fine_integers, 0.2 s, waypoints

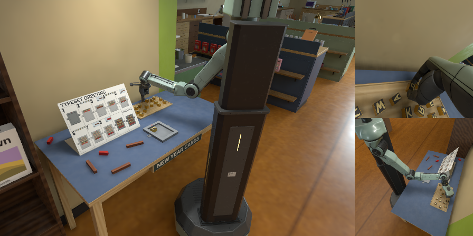R 497 512 60, 4 1 -100, 100 5 4, 9, tips 19 35 148, 21 74 150, 8 52 83, -13 48 73. Base. Camera -1082 460 835, 85 -12 -51, -11 -99 4
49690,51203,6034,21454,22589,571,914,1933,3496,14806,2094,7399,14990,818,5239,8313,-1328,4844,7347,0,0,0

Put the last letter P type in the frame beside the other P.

47484,50543,7047,20934,23056,511,0,2060,4808,14444,2278,6121,14610,818,5240,7917,-1328,4944,7051,-27,-2,-2
